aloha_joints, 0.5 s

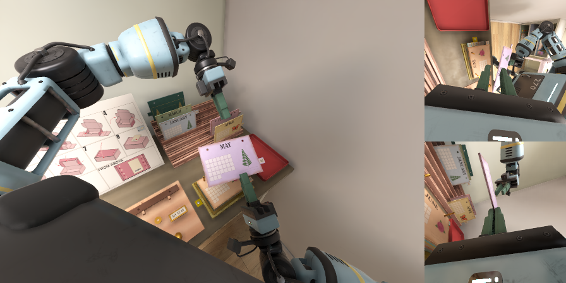R joints 73 33 -98 122 -81 -60 18, 411 21 162, 70 59 40, -34 -22 92, 3. L joints 129 34 -94 74 -42 88 -8, 541 126 257, -35 -56 -75, -62 -46 63, 22. Torso joints 374. Base. Head 22 47. Camera 200 30 516, 63 25 -73, 37 -93 0
[2.247, 0.599, -1.634, 1.293, -0.740, 1.529, -0.145, 0.20, 1.274, 0.573, -1.705, 2.135, -1.419, -1.043, 0.310, 0.02, 0.374, 0.000, 0.000, 0.000, 0.382, 0.820]

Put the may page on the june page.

[2.304, 0.642, -1.743, 1.412, -1.025, 1.229, -0.047, 0.20, 1.424, 0.683, -1.780, 2.150, -1.169, -0.750, 0.378, 0.00, 0.374, 0.000, 0.000, 0.000, 0.380, 0.820]
